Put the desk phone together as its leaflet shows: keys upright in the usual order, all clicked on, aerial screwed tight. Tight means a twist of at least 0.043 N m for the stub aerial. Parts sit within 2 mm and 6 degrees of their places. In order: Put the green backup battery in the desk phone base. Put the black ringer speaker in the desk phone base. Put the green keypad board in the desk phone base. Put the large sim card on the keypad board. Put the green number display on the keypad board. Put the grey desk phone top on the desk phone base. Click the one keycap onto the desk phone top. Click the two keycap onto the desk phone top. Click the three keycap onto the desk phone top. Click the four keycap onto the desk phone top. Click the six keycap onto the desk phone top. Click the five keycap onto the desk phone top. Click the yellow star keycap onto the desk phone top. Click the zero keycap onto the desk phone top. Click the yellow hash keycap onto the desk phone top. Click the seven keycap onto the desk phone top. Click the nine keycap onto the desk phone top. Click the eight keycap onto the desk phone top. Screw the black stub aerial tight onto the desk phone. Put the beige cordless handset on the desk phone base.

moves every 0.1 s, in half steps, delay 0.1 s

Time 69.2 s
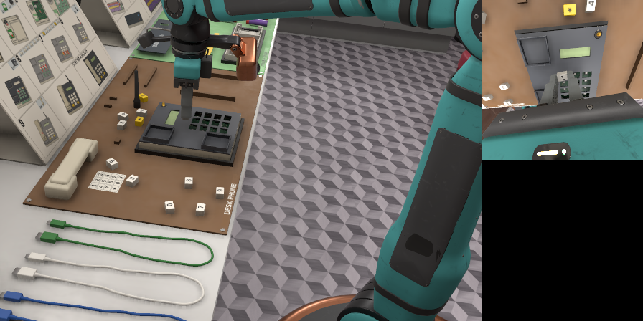C535 R487649498499600500504500600019

hold
hold
hold
hold
hold
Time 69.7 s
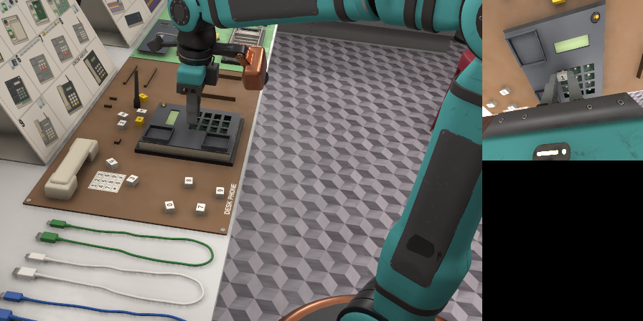C535 R489651497500600500514500599019

hold
R502506498
R504514498
R504520500
R502518500
R502512498
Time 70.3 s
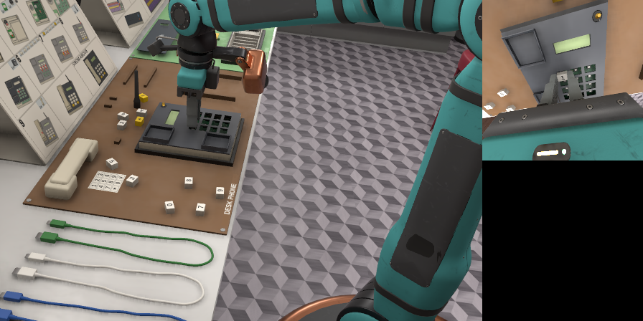C535 R490654498500600500514500599019

hold
hold
hold
R502506500
R500512500
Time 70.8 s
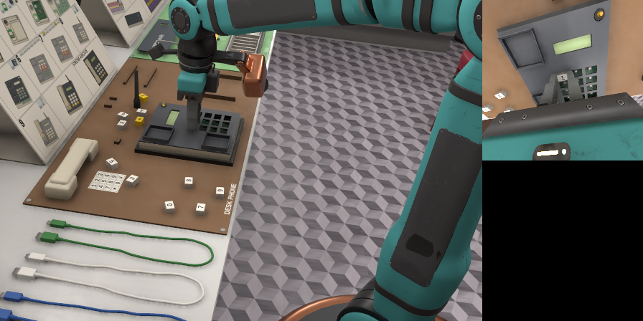C535 R490655497500600500514500599019

hold
R502510498
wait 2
R502504498
R502498498500500500510
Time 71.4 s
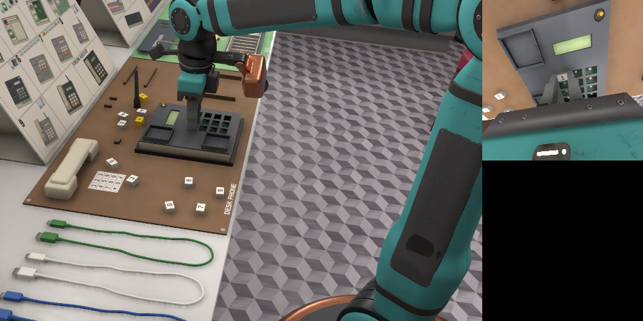C535 R490655497500600500514500599019

R502498498500500500507
hold
hold
hold
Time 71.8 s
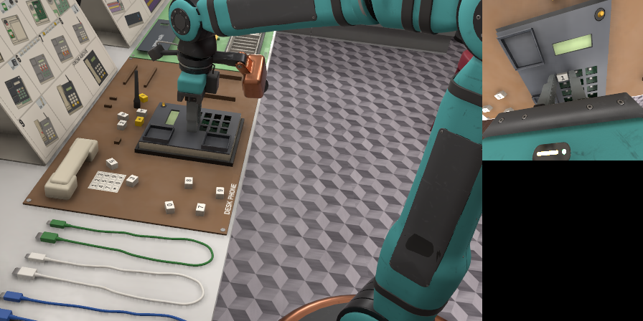C535 R490655497500600500514500599026

hold
R498488500500488500500
R492480500500472500500
R486478500500450500500
R482482500500434500500
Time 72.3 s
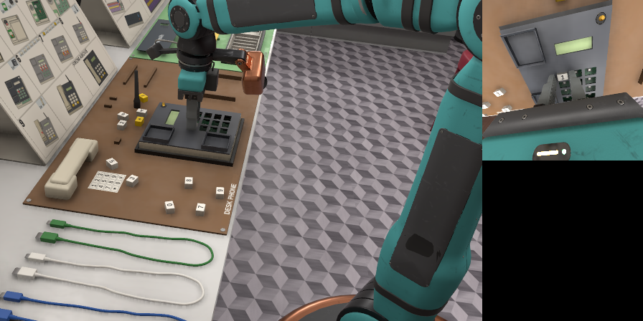C535 R489654498500600500506500600026

R480484502500422500500
R478486502500416500500
R478488502500414500500
R478492500500414500500
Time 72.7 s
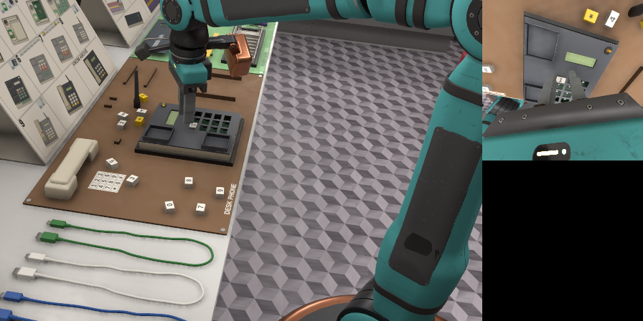C535 R485651498500600500453500588026

R478492502500416502500
R478492502500416502500
R478492502500416500500
R478494500500414500500
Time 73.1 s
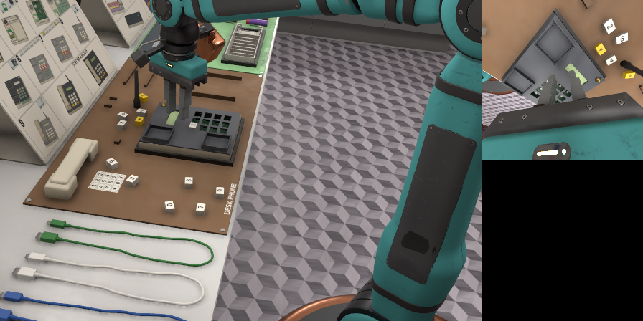C535 R481650499500600500417500556026

R476494500500414500500
R476496502500414502500
R478496502500416502500
R478496502500416502500
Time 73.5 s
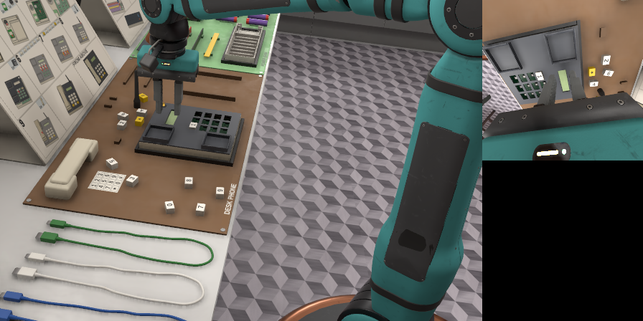C535 R476649499501600500400501502026

R478496502500416500500
R478496502500416500500
R478498502500414500500
R478498500500414502500
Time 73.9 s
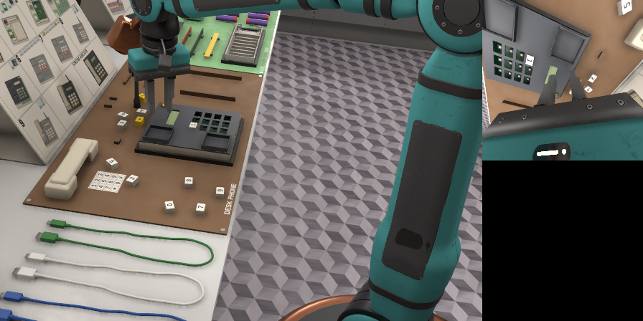C535 R472649500501600500414501449026

R478498500500414502500
R478498502500416502500
R478498502500416500500
R476500502500416500500
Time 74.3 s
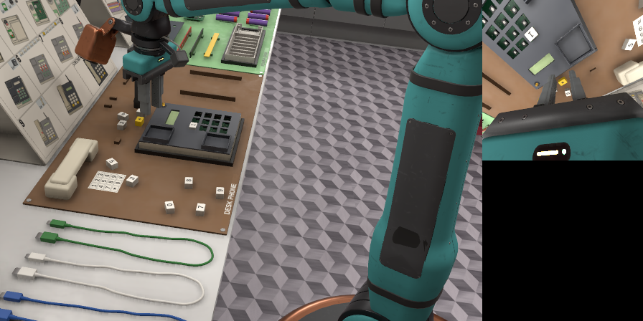C535 R467649500500600501461500408026

R478500502500414500500
R478500502500414500500
R478500502498416500500
R476502500498416500500
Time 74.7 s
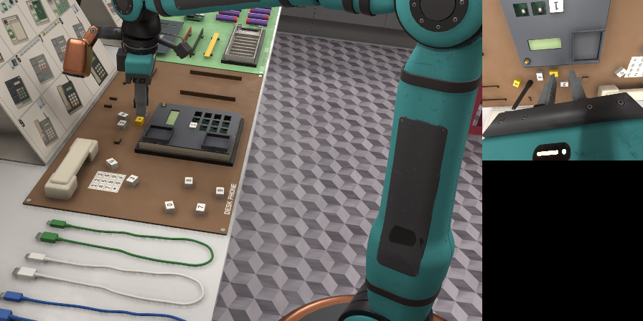C535 R463649501500600501510501400026

R478504502500416500500
R478504500500414500500
R478504502500414500500
R478506502500416500500
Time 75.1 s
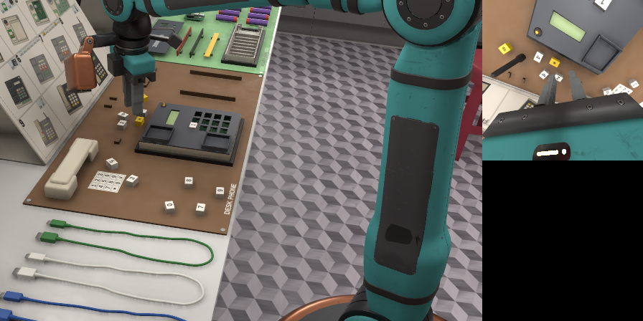C535 R458650501500600500561500421026

R478508502500418500500
R480510502500424500500
R484514500500438500500
R490514500500458500500
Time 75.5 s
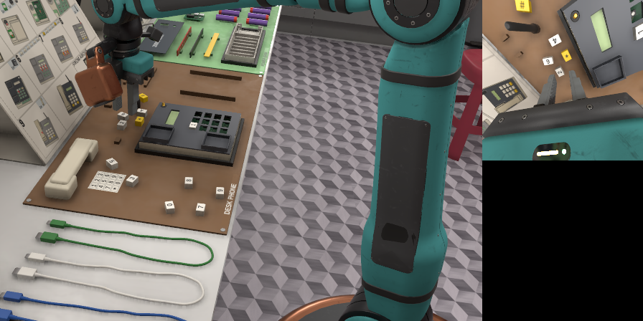C535 R454652502500600500593500463026

R496510500500478500500
hold
R500500498
R500498498500500500500
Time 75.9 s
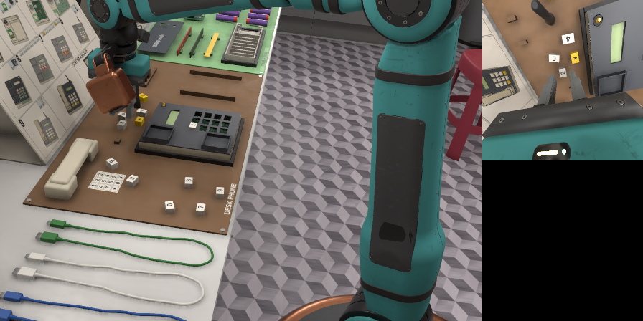C535 R453654502500600500598500483026

hold
hold
hold
R502508498500504500500
R502520496500506500500
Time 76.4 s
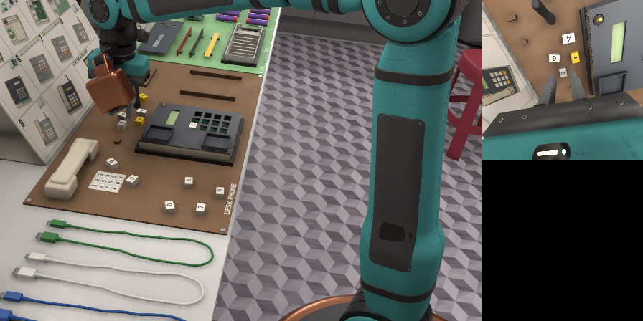C535 R452654502500600500598500482026

R502526496500506500500
R500524498
hold
hold
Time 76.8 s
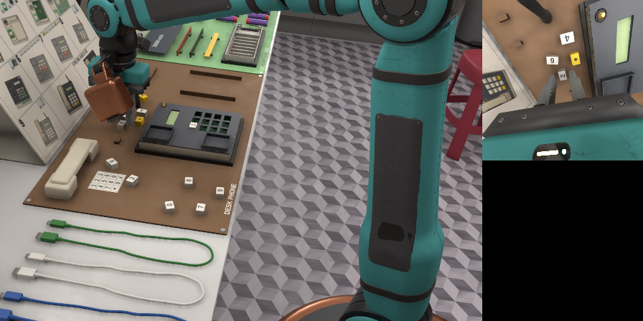C535 R452659501500600500598500479026

R502498498
R502498498500500500474
hold
hold
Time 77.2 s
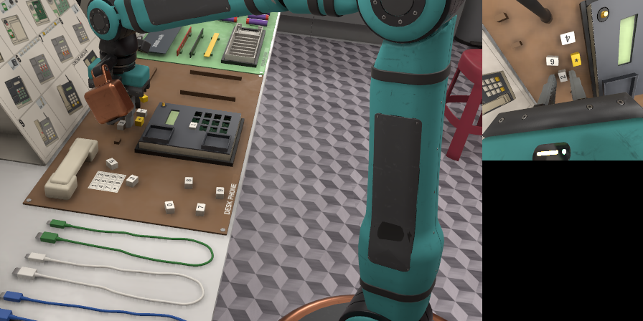C535 R452660501500600500598500479018

hold
hold
hold
R502484500
R506468500
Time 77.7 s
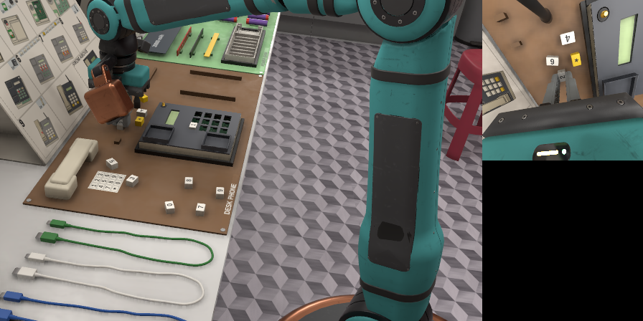C535 R452659502500600500598500479013

R524454500
R548454501500498500500
R576460503500496500500
R596470505500494500500
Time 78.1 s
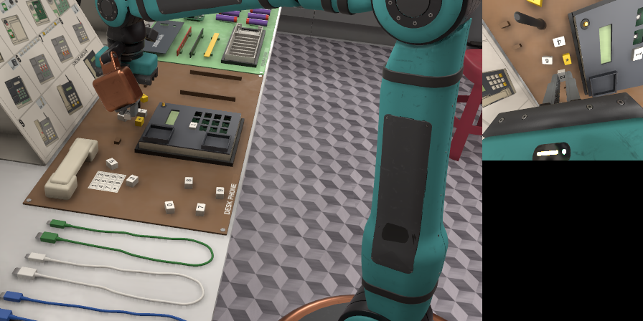C535 R458652502500600500598500480013

R606480505
R608488507500494498500
R604498507
R596504505502496498500
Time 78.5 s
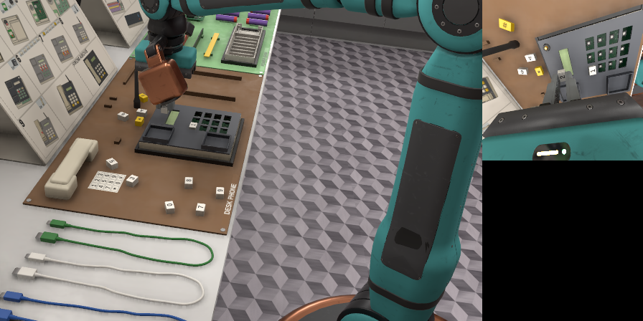C535 R477649503500600500599500484013

R574510503502496500500
R550512501
R526508500
R510502500500500498500
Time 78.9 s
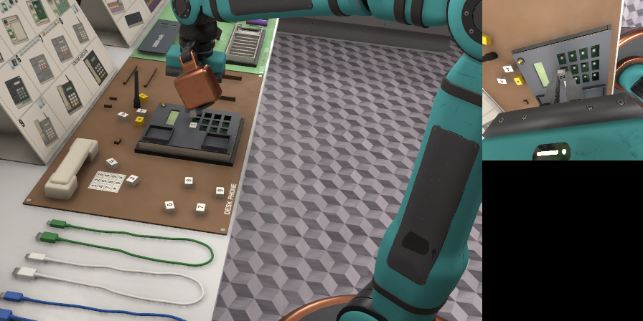C535 R490651504499600500599501486013

hold
hold
hold
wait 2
R500506496
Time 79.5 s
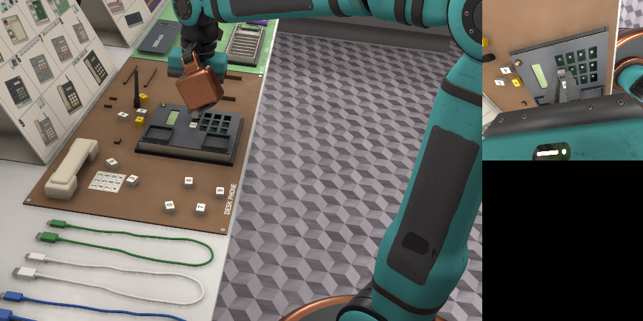C535 R490651504500600500599500486013

R500514494
R502520494
R502520496
R502512498
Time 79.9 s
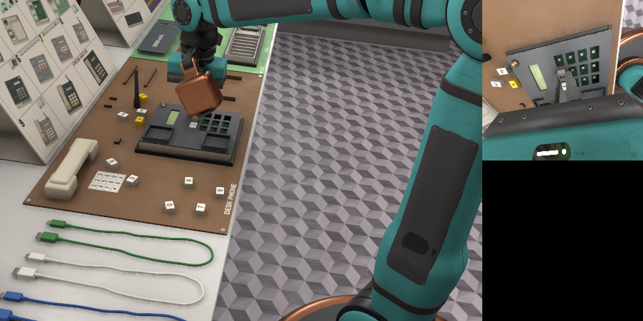C535 R490654504500600500599500486013

hold
hold
R500506500
R500512500
hold
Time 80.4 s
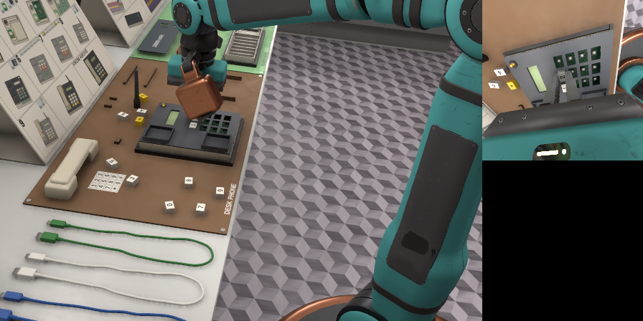C535 R490655504500600500599500486013

hold
R500504500
R500500500500502500510
R500498498500502502507
R502498498
hold
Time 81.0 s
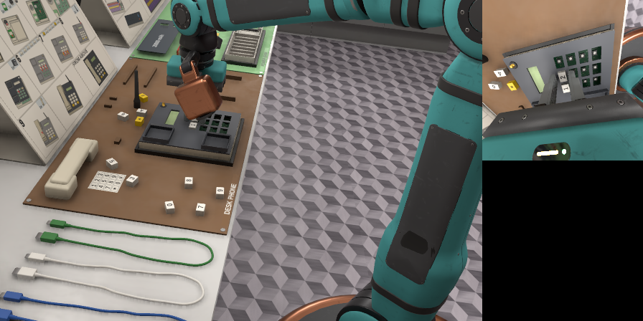C535 R490656504500600500599500485020

hold
hold
R498484492
R492468482500502500500
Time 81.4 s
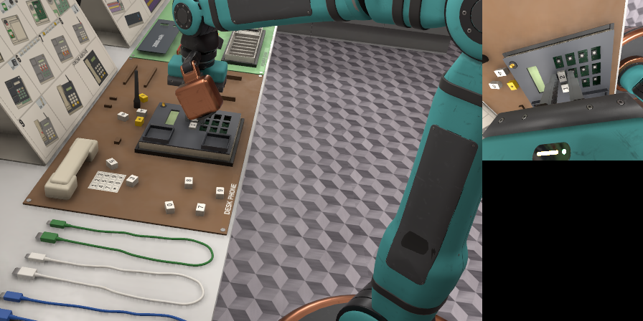C535 R490655504500600500599500485020

R478460456500506500500
R465462432500512500500
R455474412500516500500
R451484403500516500507
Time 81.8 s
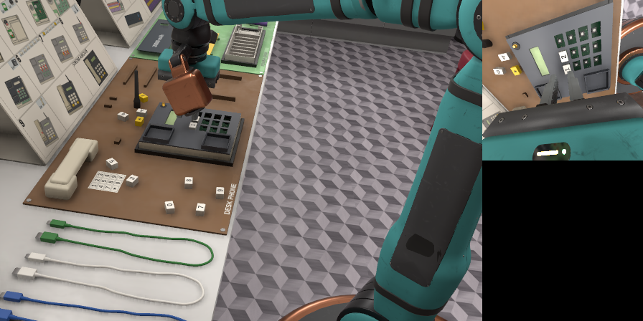C535 R486649495500600500598500480020

R449494399500516500500
R449502399500518500500
R449508399498518502500
R449512399498518502500
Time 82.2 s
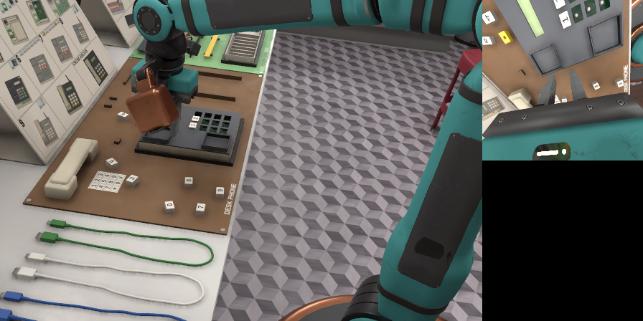C535 R475649474501600501595500468027

R451516403498516502500
R455520412498514500500
R465524432498510500500
R478522456498508502500
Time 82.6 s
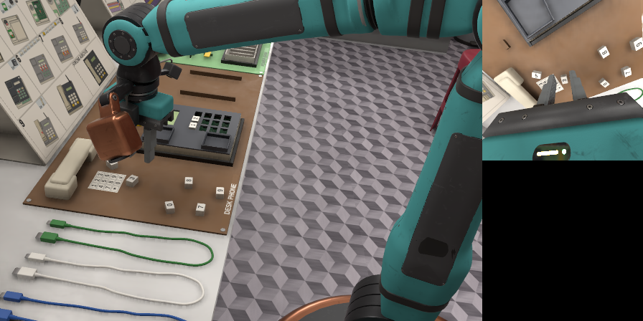C535 R467652459501600501591500459027

R490514478
hold
hold
hold
hold
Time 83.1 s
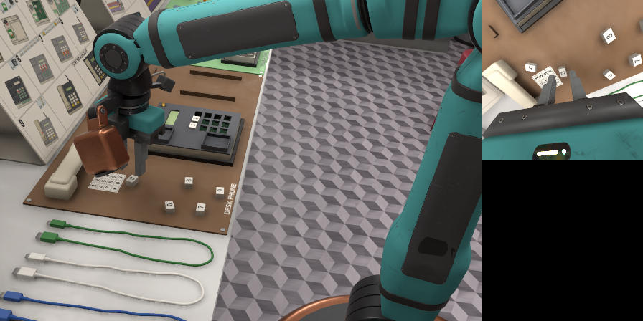C535 R465654455500600500590500457027

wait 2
R502510498
R502520498
R502526498
R502524498
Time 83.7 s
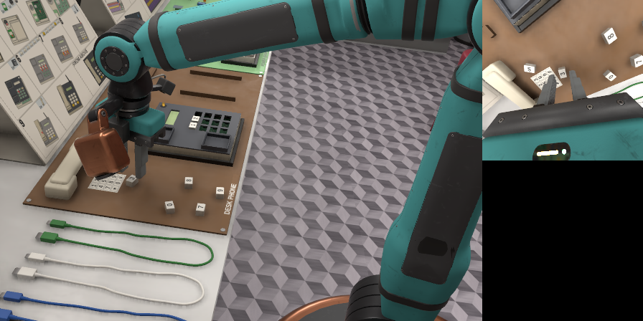C535 R465657455500600500590500457027

hold
R502506500
hold
R502498500500500500473
